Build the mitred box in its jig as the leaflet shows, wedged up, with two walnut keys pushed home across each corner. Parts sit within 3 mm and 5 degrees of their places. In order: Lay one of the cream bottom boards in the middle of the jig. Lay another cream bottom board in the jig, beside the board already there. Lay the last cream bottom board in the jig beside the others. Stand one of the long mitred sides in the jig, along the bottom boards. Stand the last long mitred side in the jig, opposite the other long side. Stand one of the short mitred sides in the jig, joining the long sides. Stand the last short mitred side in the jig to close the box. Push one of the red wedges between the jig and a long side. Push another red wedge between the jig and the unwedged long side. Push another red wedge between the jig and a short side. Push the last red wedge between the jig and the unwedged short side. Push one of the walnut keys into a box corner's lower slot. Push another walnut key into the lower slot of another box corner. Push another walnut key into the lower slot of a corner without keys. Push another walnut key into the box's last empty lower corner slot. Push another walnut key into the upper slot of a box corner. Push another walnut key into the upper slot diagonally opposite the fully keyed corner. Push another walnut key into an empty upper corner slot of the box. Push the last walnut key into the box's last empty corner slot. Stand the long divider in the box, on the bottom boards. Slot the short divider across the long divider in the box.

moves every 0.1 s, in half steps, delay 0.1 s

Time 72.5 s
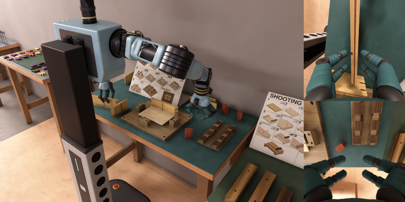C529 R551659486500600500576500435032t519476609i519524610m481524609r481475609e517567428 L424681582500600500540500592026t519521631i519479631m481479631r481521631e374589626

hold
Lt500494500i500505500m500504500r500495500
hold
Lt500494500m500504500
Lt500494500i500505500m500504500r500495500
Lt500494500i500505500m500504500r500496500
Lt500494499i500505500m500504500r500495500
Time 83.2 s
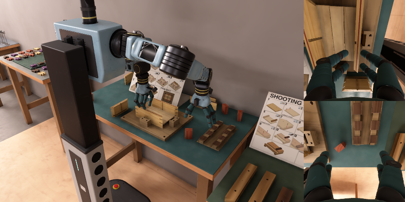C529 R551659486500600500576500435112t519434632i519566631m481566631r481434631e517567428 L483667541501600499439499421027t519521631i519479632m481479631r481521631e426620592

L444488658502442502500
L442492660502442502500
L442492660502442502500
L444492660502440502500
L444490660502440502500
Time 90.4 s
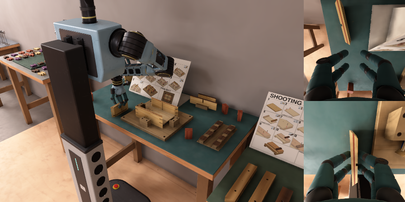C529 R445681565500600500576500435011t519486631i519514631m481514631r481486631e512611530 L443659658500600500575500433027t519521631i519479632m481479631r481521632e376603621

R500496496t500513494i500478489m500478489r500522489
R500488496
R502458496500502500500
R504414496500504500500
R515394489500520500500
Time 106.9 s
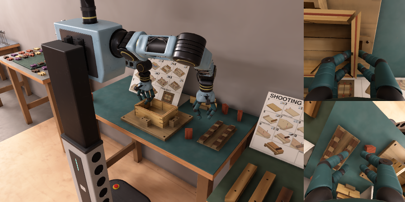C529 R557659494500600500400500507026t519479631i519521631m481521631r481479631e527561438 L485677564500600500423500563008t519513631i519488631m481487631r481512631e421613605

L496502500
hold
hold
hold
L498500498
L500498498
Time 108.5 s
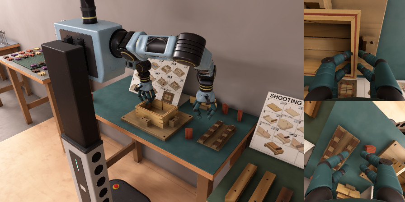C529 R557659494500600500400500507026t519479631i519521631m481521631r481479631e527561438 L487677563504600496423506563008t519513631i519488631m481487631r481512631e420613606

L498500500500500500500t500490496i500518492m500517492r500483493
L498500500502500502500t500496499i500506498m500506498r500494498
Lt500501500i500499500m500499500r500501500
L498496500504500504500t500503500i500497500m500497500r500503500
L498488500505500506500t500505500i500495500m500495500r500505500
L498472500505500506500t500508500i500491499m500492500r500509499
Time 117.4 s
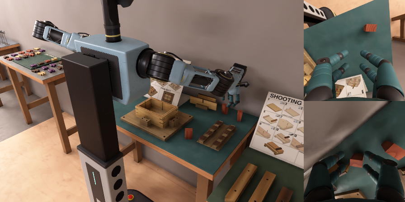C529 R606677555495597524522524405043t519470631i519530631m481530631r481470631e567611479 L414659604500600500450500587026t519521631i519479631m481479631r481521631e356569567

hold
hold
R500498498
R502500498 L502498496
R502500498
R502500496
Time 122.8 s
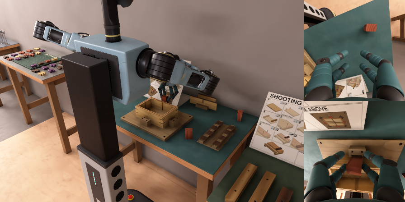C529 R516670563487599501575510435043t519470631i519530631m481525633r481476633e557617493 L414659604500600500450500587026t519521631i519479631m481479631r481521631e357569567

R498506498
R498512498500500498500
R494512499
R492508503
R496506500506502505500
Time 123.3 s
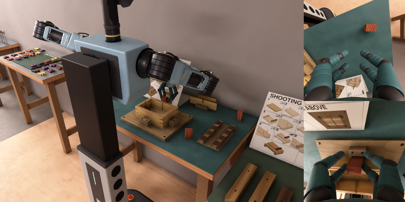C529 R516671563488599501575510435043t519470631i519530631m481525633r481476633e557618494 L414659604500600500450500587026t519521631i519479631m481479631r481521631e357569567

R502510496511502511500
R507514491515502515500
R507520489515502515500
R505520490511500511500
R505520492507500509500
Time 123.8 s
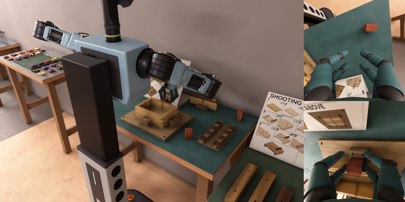C529 R516675563480598509573521435043t519470631i519530631m481526633r481477633e559620488 L414659604500600500450500587026t519521631i519479631m481479631r481521631e357569567

R503514494
hold
hold
hold
hold
Rm500493499r500506499
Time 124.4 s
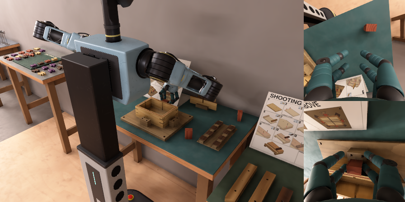C529 R517676562478597511573523436043t519470631i519530631m481526633r481477633e559621486 L414659604500600500450500587026t519521631i519479631m481479631r481521631e357569567

R500494498m500498500r500502500
R500468498t500499500i500501500m500501500r500499500
R498442498498500496500t500496500i500504500m500503500r500497500
R492440503488500475500t500499500i500501500
R483458511480498456500t500501500i500499500
R470478523480498458500m500505499r500492499
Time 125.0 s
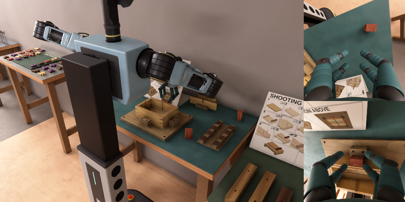C529 R516669563485599508574517435047t519468631i519532631m481529633r481474633e560618488 L414659604500600500450500587026t519521631i519479631m481479631r481521631e357569567

R463494533i500499500m500503498r500494498
R470512525m500501498r500497498
R485530513m500499499
R496530502
R500524496
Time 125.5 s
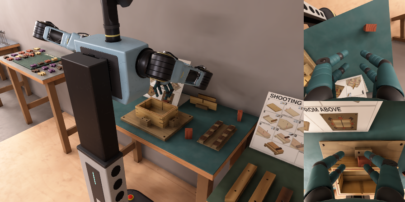C529 R511670568500600500576500435045t519470631i519530631m481531631r481469631e552615502 L414660604500600500450500587026t519521631i519479631m481479631r481521631e357569567

Rm500499500
hold
hold
R500500498
hold
Rm500499499
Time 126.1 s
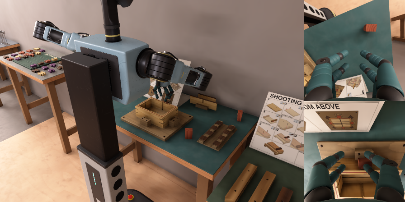C529 R511673567500600500576500435045t519470631i519530631m481531631r481470631e551616502 L414659604500600500450500587026t519521631i519479631m481479631r481521631e357569567

hold
R503496494
R510474475500494500500
R520452450500488500500
R538456413500476500500
R553476380500468500500
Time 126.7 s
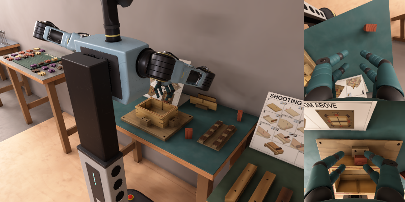C529 R513668563500600500578500438045t519470631i519530631m481530631r481470631e554615500 L414660604500600499450500587026t519521631i519479631m481479631r481521631e357569567

R563496359500462500500m500500501
R565506351498460500500
R563508349498460500500
R563508349496458500500
R563506349496458500500
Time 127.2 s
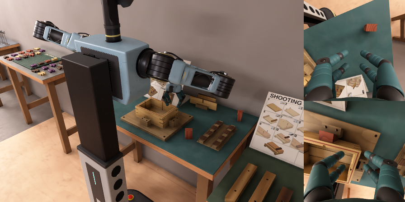C529 R526667535500600502592501461044t519470631i519530631m481530631r481469631e568612475 L414659604500600500450500587026t519521631i519479631m481479631r481521631e357569567

R563508349496458500500
R561510355498460500500
R556518366498464500500
R541536401498474500500
R524552438498484500500
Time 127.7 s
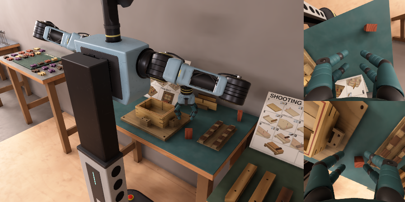C529 R538670507500600501599500488044t519470631i519530631m481530631r481469631e570601441 L414659604500600500450500587026t519521631i519479631m481479631r481521631e357570567

R511544471
hold
hold
hold
hold
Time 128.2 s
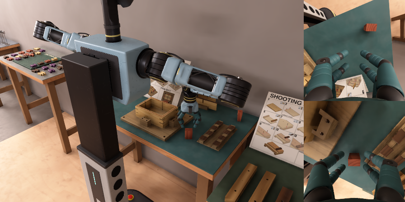C529 R541677501500600500600500493044t519470631i519530631m481530631r481469631e568599433 L414659604500600500450500587026t519521631i519479631m481479631r481521631e357570567

R500518498500502500500
R500534500500504500500
R500544500
R500540500
R500526498
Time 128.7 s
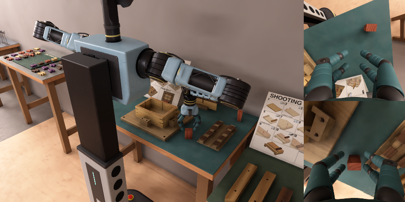C529 R541683502500600500600500491044t519470631i519530631m481530631r481469631e568601435 L414659604500600500450500587026t519521631i519479631m481479631r481521631e357570567

R498512498
hold
hold
Rm500493500r500508500
Rm500491500r500509500
R500500498m500491500r500509500
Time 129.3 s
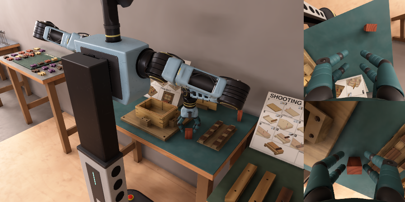C529 R541684502500600500600500491044t519470631i519530631m481529632r481471631e568602435 L414659604500600500450500587026t519521631i519479631m481479631r481521631e357570567

Rm500491500r500509500
Rm500490499r500509500
Rr500510499
hold
hold
Rm500490498
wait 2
R500494498
R498480502500502500500
R488440521502512500500
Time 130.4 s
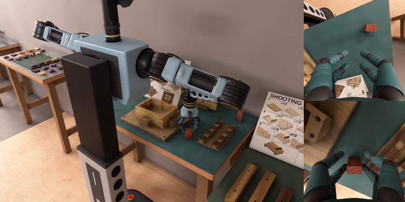C529 R541684502500600500600500491044t519470631i519530631m481524633r481476633e568602435 L414659604500600500450500587026t519521631i519479631m481479631r481521631e357570567

R476400544504524500500
R463376559506534503500
R448374566506536503500
R418402565506538503500
R388434562504538502500e512542634
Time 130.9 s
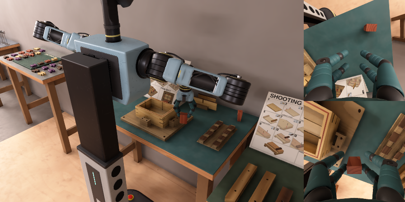C529 R534663512500600504596501472044t519470631i519530631m481524633r481476633e570601441 L414659604500600500450500587026t519521631i519479631m481479631r481521631e357570567

R361462554504538502500e496556658
R348474545506538503500
R342482540508538503500
R346490539508538505500e441546666
R368516541507534507500e440536633
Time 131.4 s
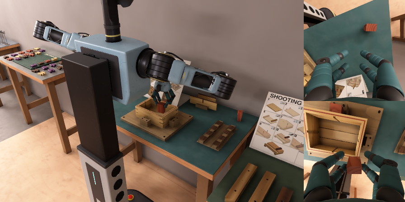C529 R506656523500600507585504448044t519470631i519530631m481524633r481476633e569612471 L414659604500600500450500587026t519521631i519479631m481479631r481521631e357570567

R398542539509526509500
R443564529511516511500
R481570516511508513500
R502554504
hold
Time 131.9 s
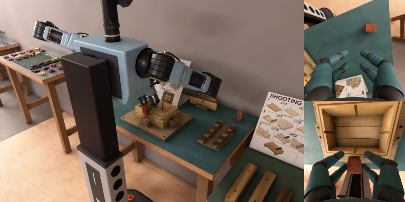C529 R490666530496599513576512436044t519470631i519530631m481523633r481476633e559619488 L414659604500600500450500587026t519521631i519479631m481479631r481521631e357570567

R504512496
hold
hold
R500500498
hold
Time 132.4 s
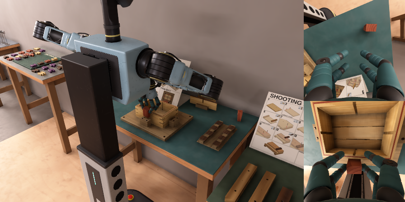C529 R490668530494599514576514436044t519470631i519530631m481523633r481476633e560620485 L414660604500600499450500587026t519521631i519479631m481479631r481521631e357570567

hold
R502500498
hold
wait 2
R500508496
R502514496502500500500
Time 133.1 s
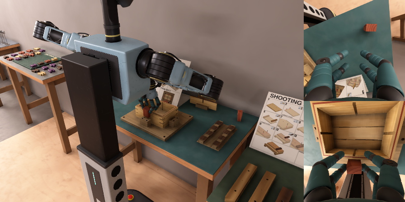C529 R490668530494599514576514436044t519470631i519530631m481523633r481476633e560620485 L414659604500600500450500587026t519521631i519479631m481479631r481521631e357570567

R505514494
R507508493
R505508494495500494500
R498510500489502489500
R494514503487502487500
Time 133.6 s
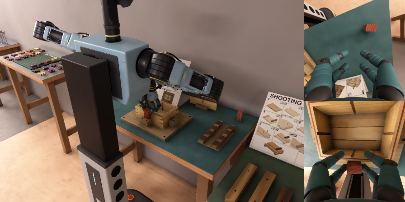C529 R491671530495599513576512436044t519470631i519530631m481523633r481476633e560620485 L414659604500600500450500587026t519521631i519479631m481479631r481521631e357570567

R492518505487502487500
R494520505491500489500
R496520504493500491500
R498514500
hold
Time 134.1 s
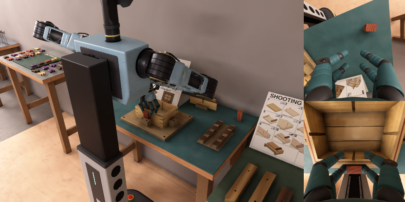C529 R490675531503600506576501435044t519470631i519530631m481523633r481475633e555622491 L414659604500600500450500587026t519521631i519479631m481479631r481521631e357570567

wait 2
Rm500493498r500508498
R500496498m500498500r500503500
R500482498t500499500i500501500m500501500r500499500
R498466498t500496500i500504500m500503500r500497500
R488464495496500504500t500499500i500501500r500497499
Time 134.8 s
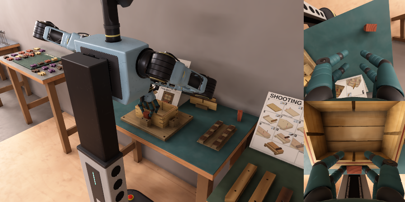C529 R490675531504600505576500435045t519470631i519530631m481524633r481475633e555622492 L414659604500600500450500587026t519521631i519479631m481479631r481521631e357570567

R474472494489500507500t500501500i500499500
R447486487489500507500m500508499r500493499
R425496483494500505500m500506498r500496499
R435506484t500501500m500503498r500498499
R461514489
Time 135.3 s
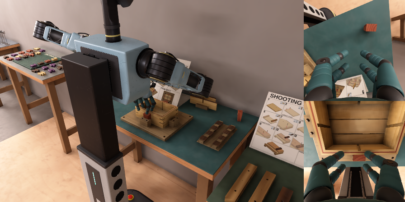C529 R483670530501600500576500435045t519469631i519531631m481531632r481469632e551623496 L414659604500600500450500587026t519521631i519479631m481479631r481521631e357570567

R486516495r500501499
R498516496m500499500
hold
hold
hold
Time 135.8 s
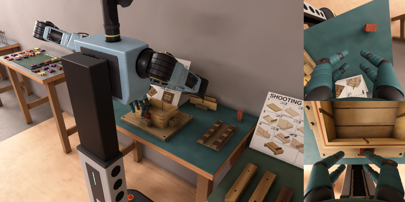C529 R478673529500600500576500435045t519470631i519531631m481530631r481470631e548625498 L414659604500600500450500587026t519521631i519479631m481479631r481521631e357570567

hold
R528474500500508500500
R560452501500514500500e548464482
R604454503500526500500e578444455
R638472504500534500500
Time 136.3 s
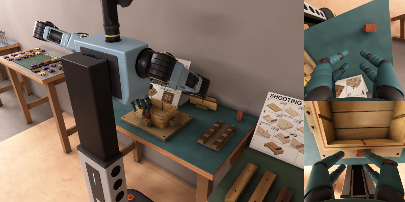C529 R481670529500600500573500432044t519470631i519530631m481530631r481470631e551623497 L414660604500600500450500587026t519521631i519479631m481479631r481521631e357570567

R660490506500540500500
R668498507500542500500
R670502507500542498500
R670502507500542498500
R670502507500542498500
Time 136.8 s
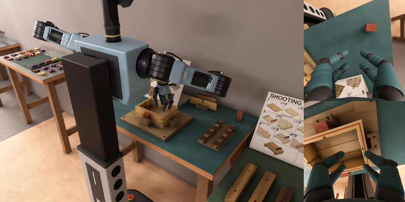C529 R513667531499600500553501415044t519470631i519530631m481530631r481470631e567612477 L414659604500600500450500587026t519521631i519479631m481479631r481521631e357570567

R672502505500542498500
R672504505500542498500
R670504505500542498500
R670502507500544498500
R670502507500544498500
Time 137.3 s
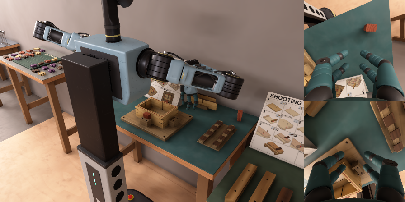C529 R548667533499600500525500403044t519470631i519530631m481530631r481470631e572605460 L414659604500600500450500587026t519521631i519479631m481479631r481521631e357570567

R670502507500544498500
R670502507500542498500
R670502507500542498500
R668504507500542496500
R662506508500540496500
